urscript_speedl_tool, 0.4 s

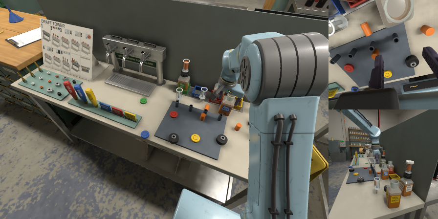R 257 501 496, 5 99 9, 84 1 -54, 61. Base. Camera 1472, 0 77 64, 100 0 0

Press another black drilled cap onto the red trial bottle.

speedl(in_tool([-0.189, 0.082, 0.072, 0.00, 0.00, 0.00]), a=5)
rq_move(38)
set_base([0.000, 0.000, 0.000])
